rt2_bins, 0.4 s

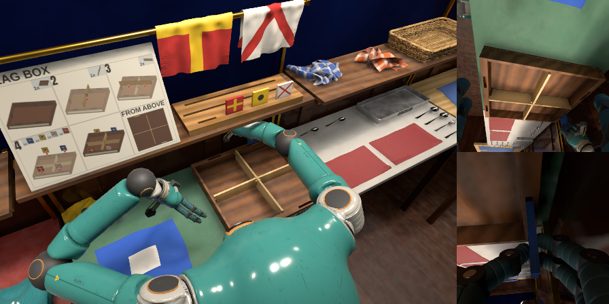R 648 -355 896, 6 -70 -71, 100 4 4, 2, tips 0 -9 145, 12 9 146, -12 9 146. L 360 76 1024, 15 -49 -86, 98 21 5, 126, tips 0 75 145, 12 -74 147, -12 -74 147. Base. Camera -167 224 1795, 61 -34 -71, -48 -88 2

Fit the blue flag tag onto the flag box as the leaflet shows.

0 128 128 123 128 128 130 255 128 128 128 128 128 128 128 128 128 128 128 128 128 128 128 0 128 128 128 128 128 128 128 128 128 128 128 128
